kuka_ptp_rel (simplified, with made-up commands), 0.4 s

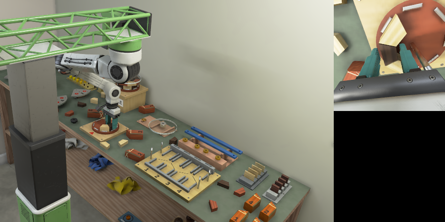R joints -108 84 130 108 -68 -55 -12, 497 285 58, 0 0 -100, -5 100 0, 44. Torso joints 608. Base. Camera -601 -1085 1126, 66 58 -48, 69 -72 10

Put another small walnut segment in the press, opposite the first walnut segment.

PTP_REL {A1 2.22, A2 2.75, A3 -3.76, A4 5.90, A5 -1.80, A6 -4.96, A7 -5.98}
GRIP(37.0)
